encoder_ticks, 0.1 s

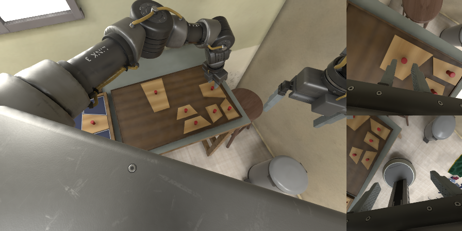R joints 132 32 -115 139 -62 22 -160, 370 -211 326, 0 1 -100, -8 -100 -1, 110. L joints 83 -7 -111 50 -58 3 -67, 632 -24 67, 16 -14 -98, -62 -78 1, 33. Torso joints 791. Base. Camera 111 17 667, 44 14 -89, 30 -95 0
3555,2410,740,3633,1340,2302,225,110,2995,1964,782,2619,1383,2086,1284,33,791,0,0,2048

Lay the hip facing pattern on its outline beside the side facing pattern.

3555,2409,740,3633,1341,2303,226,110,2981,1936,764,2562,1391,2103,1262,33,791,0,0,2048
